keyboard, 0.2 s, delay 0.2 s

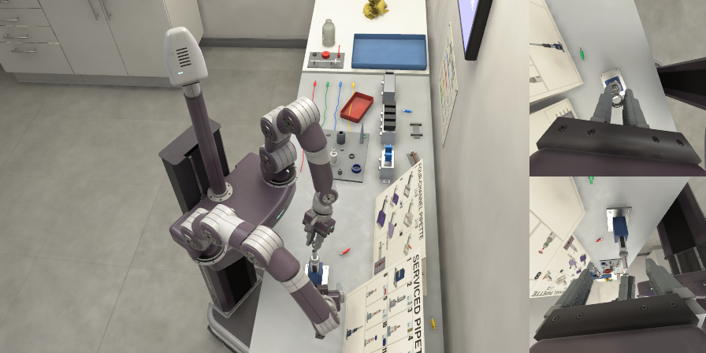R 34 1455 741, 0 66 75, -100 1 0, 94. L 19 1459 910, -22 94 -25, -75 0 67, 22. Base. Camera 1707, -8 76 64, 99 10 0

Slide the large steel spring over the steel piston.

L> f2 x2
